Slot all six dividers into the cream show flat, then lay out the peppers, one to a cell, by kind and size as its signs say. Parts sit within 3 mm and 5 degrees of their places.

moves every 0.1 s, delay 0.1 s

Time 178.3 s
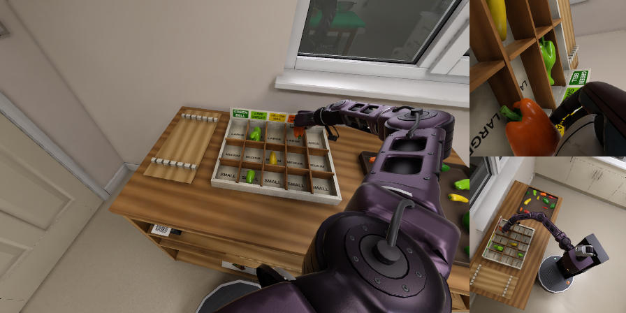C549 R566623399510581557401500517027t513511604i512563605m506538552r492536547l482535543e583557313 E466549

R499522499500502500500
R500517499
R499509499
hold
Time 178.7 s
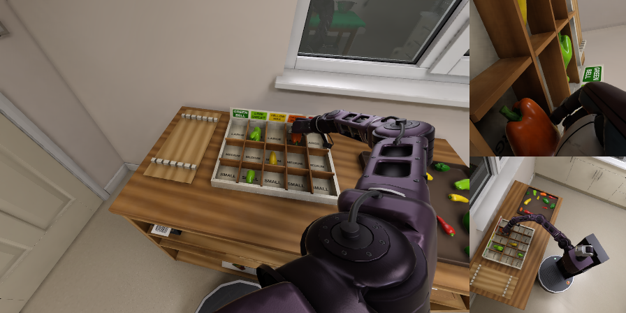C549 R566632399511582557402500520027t513511604i512563605m506538552r492536547l482535543e581563313 E466549

hold
hold
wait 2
Rt500512499i502487498r500501500
R499498500
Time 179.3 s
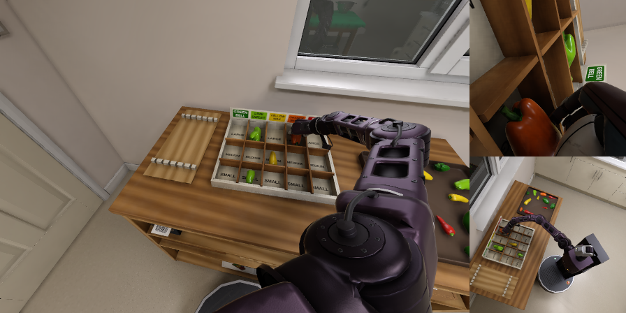C549 R566632399512581557402500520027t513511604i512563605m506538552r492536547l482535543e580564314 E466549

hold
R498499499
hold
hold
